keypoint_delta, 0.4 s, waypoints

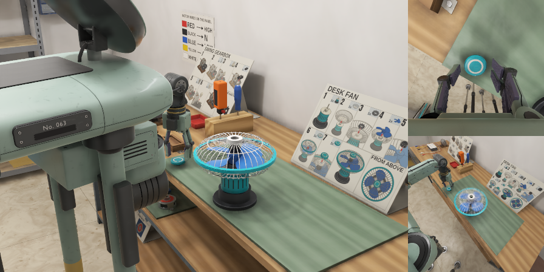R -103 652 1475, 0 100 -1, 92 0 -40, 65. Base. Camera 704, -1 37 93, 100 2 0

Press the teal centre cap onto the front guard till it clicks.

R500519499499500502499501501 B500500500
